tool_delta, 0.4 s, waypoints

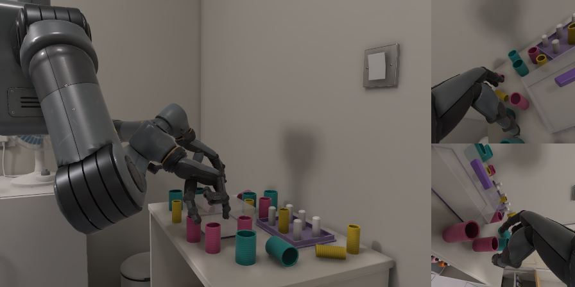R -6 236 723, 25 87 -44, 94 -10 34, 34, tips 16 12 123, 27 81 125, 6 44 75, -13 40 66. L -29 223 1020, 0 100 0, -87 0 -49, 96, tips 17 13 122, 29 -106 124, 6 -107 125, -18 -107 121. Camera 319, 0 10 99, 100 -1 0

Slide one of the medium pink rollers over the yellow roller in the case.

R502499503500500500498t500503500i499498500m500500499r500500500
